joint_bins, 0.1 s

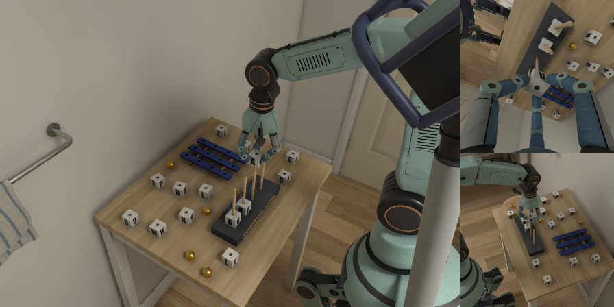R joints 1 -9 115 0 61 7, 343 -7 210, 1 0 -100, 99 -14 1, 33, tips 0 -24 146, 23 13 146, -22 12 146. Torso joints 152. Base. Camera 101 727 880, 30 -69 -66, -91 -42 3

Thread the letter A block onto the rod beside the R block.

128 128 128 128 128 128 34 128 128 128 128 128 128 128 128 128 128 128 128 128
